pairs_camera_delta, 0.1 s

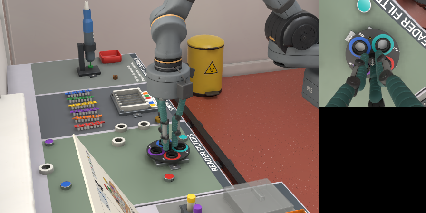R 21 88 1203, 1 90 44, 99 -7 11, 15. Camera 643, 0 -90 -43

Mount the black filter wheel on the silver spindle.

grip=+13
